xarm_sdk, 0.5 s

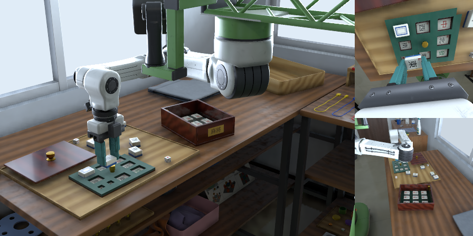R 644 189 91, 1 0 -100, 1 -100 0, 39. Base. Camera -253 926 675, 60 -70 -38, -76 -65 -1
arm.set_servo_cartesian([643.9, 188.6, 91.3, -179.8, -0.3, 0.7])
arm.set_gripper_position(352)
base.move(0.0, 0.0, 0.0)

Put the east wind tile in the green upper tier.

arm.set_servo_cartesian([628.1, 152.0, 83.3, -180.2, 0.0, -1.8])
arm.set_gripper_position(253)
